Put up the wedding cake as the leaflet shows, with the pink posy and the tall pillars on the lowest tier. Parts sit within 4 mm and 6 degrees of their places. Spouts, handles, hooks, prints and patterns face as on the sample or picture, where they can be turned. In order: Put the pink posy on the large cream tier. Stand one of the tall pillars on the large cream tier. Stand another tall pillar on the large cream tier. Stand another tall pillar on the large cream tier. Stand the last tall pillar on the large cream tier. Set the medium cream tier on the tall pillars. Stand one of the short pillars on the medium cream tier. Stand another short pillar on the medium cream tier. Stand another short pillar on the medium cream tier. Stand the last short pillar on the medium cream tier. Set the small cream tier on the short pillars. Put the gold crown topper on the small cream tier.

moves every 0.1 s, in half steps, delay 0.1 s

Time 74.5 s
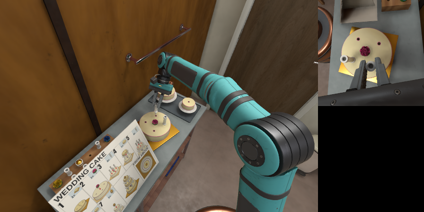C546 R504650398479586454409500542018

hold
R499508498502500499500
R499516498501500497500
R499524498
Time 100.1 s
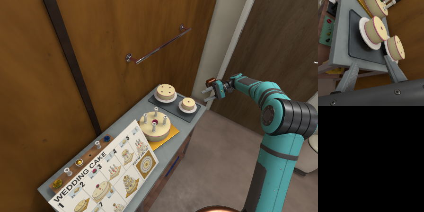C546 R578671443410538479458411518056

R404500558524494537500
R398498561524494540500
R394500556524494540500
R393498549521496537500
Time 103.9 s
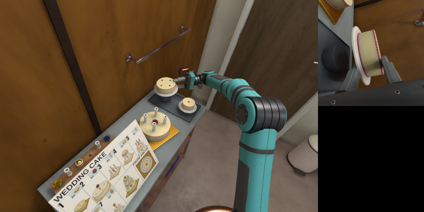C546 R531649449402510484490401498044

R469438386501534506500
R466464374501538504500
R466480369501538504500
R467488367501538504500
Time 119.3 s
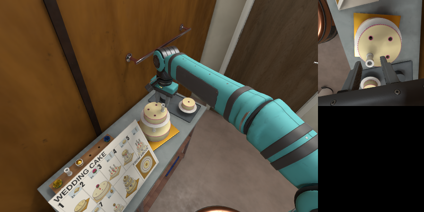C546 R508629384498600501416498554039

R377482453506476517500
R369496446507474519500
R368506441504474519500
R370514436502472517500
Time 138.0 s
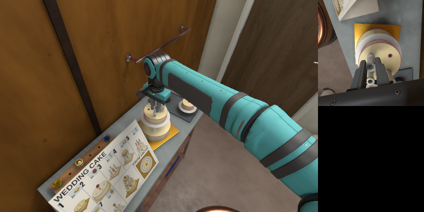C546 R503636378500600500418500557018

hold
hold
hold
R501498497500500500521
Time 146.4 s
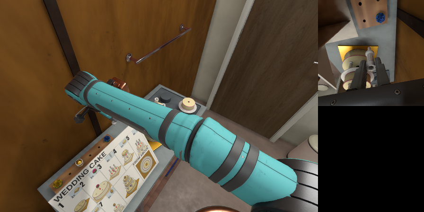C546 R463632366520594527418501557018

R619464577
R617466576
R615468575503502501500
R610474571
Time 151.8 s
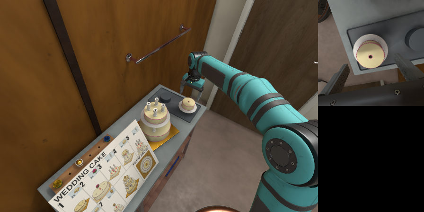C546 R554658425500600500418500557096

hold
hold
hold
hold
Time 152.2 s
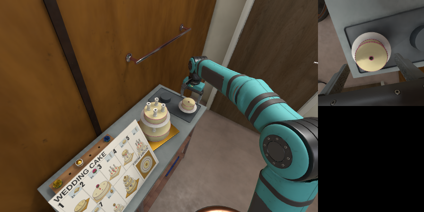C546 R555661426500600500418500557096

R501516497
R499534498
R499554498
R499560498
R501556497
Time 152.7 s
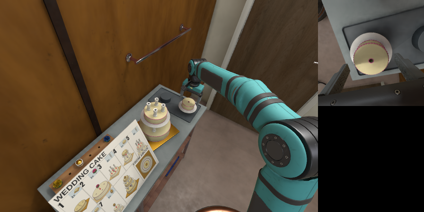C546 R555667426500600500418500557096

R501544497
R501528497
hold
hold
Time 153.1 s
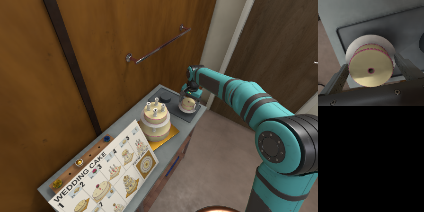C546 R555674426500600500418500557096

R501498497500500500478
hold
hold
hold
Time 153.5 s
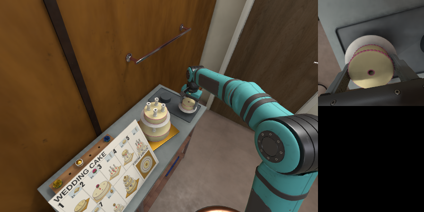C546 R555675426500600500418500557077

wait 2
R502474499500500500505
R501450497
R498418497
R493394493
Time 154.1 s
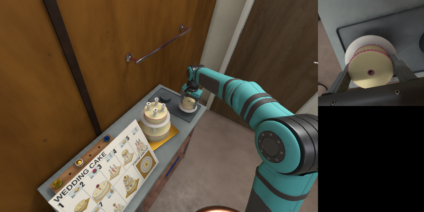C546 R555671426500600500418500557077

R481378484500496500500
R469370473500494500500
R449376457500490500500
R434386445500488500500
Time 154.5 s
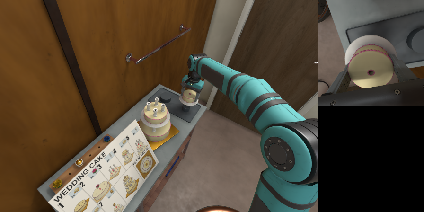C546 R552652423500600500417500555077

R419400434500484500500
R408412425500482500500
R402420421501482502500
R399426419501482502500
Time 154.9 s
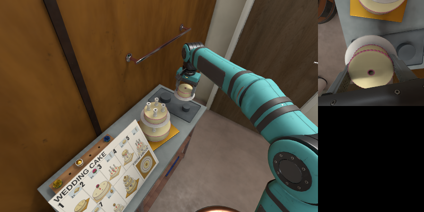C546 R539637413501600500412501548077

R399428420499482503500
R399428419498480501500
R398428419498480501500
R399432418500480500500
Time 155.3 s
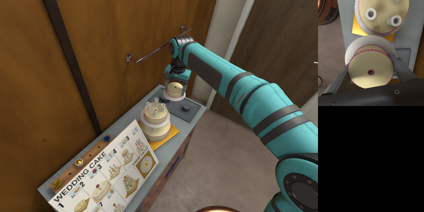C546 R523626401500600500408500539077

R402458421500482500500
R409486427500484500500
R433520447498488501500
R460540466
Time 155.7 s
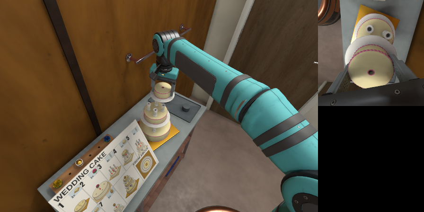C546 R507620389501600501404501529077

R483538484
R496522493501498502500
R499506496
hold
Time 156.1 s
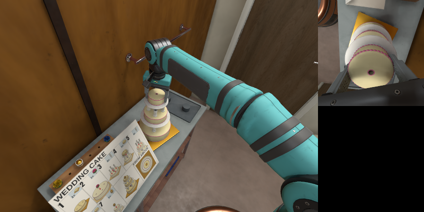C546 R504626386500600500404500527077

hold
R501506498
R501514498
R501520498
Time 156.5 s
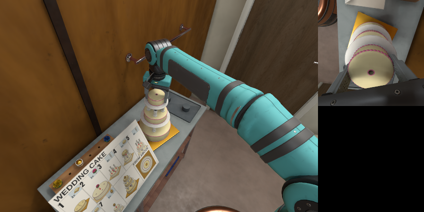C546 R504626386500600500404500527077

R501520498
R501518498
R501516498
hold
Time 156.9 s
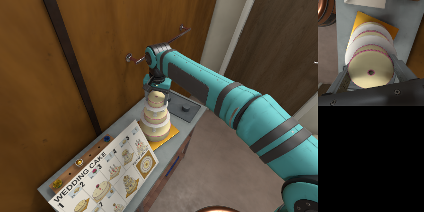C546 R504630386500600500404500527077

hold
hold
R499498496
hold
hold
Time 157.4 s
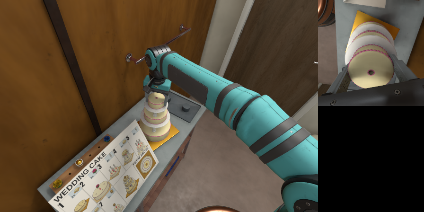C546 R504631386500600500404500527077

hold
R501498498500500500515
hold
hold
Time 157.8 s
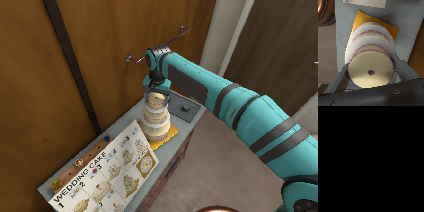C546 R504631386500600500404500527092

hold
R501492498
R501472498
R499448498
R499422496
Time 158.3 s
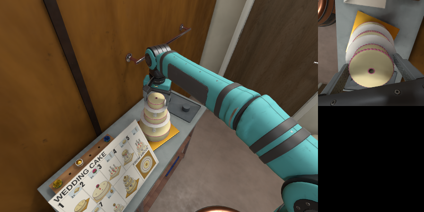C546 R504628386500600500404500527092

R493410491502502499496
R465424472502504499500
R434448448502506501496
R404472427501508502496
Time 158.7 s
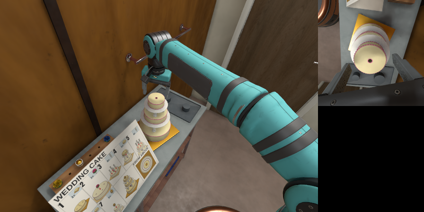C546 R500617383500600501404500528086

R390486418501510504496
R386494414501510504496
R385498411502510506496
R385506410501510504496
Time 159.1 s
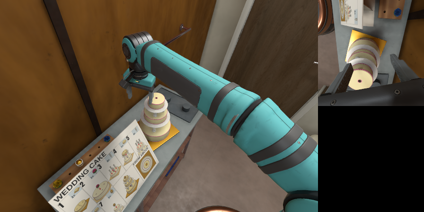C546 R482615371499600502406498533078

R384512412501512504496
R384524417501512504496
R385534420501512504496
R388546422499512503496
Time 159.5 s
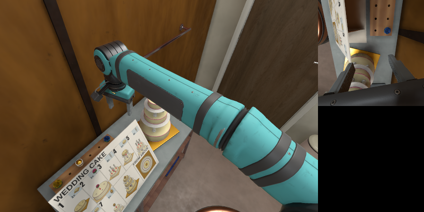C546 R463619357497600503408496539070

R392556426498512501496
R395568433498512501496
R400578437498512501496
R405588442498512501496
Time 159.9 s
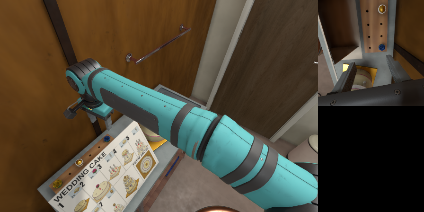C546 R444631345498600503411497546060

R411596444497514499496
R415600450497514499496
R416604453496512497496
R419604452496512498496
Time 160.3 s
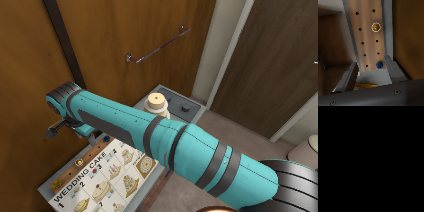C546 R432645338499600502415498552054

R424600455496512498496
R440588465499510498495
R460572476
R481546489
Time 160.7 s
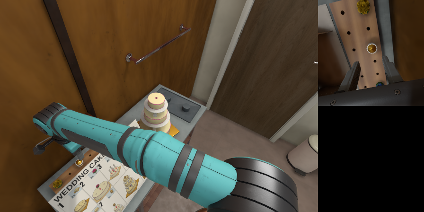C546 R421660332501600500418500557047

R494522495
hold
hold
hold
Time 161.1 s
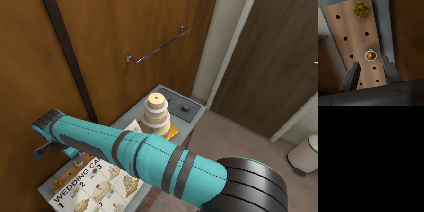C546 R420663331500600501418500557047

hold
hold
hold
R504496502
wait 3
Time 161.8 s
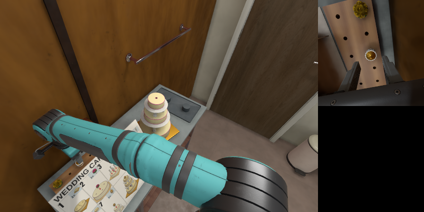C546 R420663332500600501418500557047

hold
R500516500
R500536500
R500556500
R502562499
